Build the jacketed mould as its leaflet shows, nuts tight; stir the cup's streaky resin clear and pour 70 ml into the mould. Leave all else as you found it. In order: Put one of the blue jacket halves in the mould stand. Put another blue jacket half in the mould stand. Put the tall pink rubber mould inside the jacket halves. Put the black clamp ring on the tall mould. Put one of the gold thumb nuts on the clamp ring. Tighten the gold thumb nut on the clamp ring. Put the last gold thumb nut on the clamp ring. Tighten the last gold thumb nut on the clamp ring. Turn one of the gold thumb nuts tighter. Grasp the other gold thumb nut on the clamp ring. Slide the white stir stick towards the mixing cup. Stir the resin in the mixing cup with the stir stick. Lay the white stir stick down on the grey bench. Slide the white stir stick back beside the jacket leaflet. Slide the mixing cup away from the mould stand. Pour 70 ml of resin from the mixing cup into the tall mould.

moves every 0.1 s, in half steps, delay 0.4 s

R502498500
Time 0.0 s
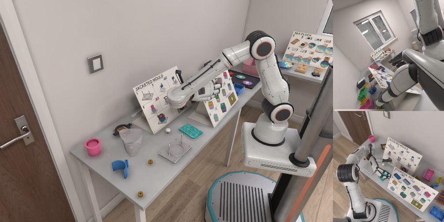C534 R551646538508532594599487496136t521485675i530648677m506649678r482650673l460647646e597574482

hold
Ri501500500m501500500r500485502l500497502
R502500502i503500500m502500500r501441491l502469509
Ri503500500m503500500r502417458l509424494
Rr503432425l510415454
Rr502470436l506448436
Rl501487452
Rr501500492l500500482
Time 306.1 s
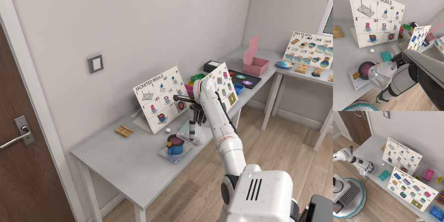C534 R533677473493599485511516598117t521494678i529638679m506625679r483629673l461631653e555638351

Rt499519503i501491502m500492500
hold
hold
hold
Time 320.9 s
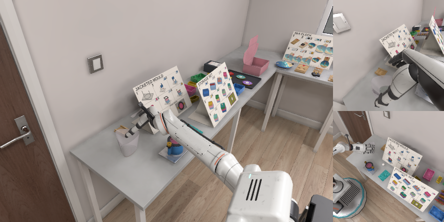C534 R464670472430567523532500595136t522484675i530647677m506649678r482649673l460647646e565639343

hold
hold
hold
hold
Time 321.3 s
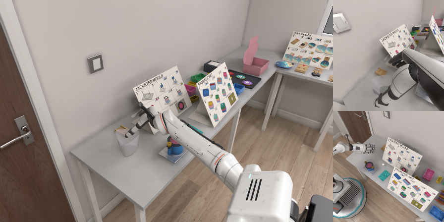C534 R464670472430567523532500595136t522484675i530647677m506649678r482649673l460647646e565639343

hold
hold
hold
hold
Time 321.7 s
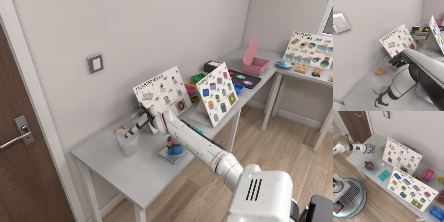C534 R464670472430567523532500595136t522484675i530647677m506649678r482649673l460647646e565639343

hold
hold
hold
hold
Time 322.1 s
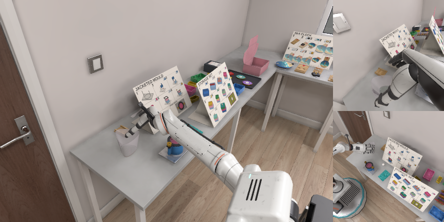C534 R464670472430567523532500595136t522484675i530647677m506649678r482649673l460647646e565639343

hold
hold
hold
hold
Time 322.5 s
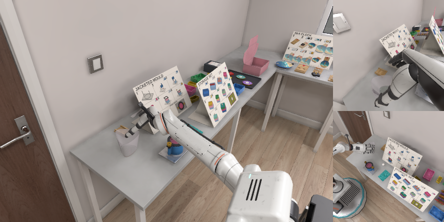C534 R464670472430567523532500595136t522484675i530647677m506649678r482649673l460647646e565639343

hold
hold
hold
hold
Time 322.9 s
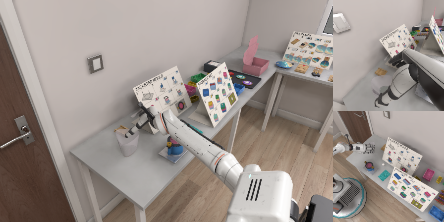C534 R464670472430567523532500595136t522484675i530647677m506649678r482649673l460647646e565639343

hold
hold
hold
hold
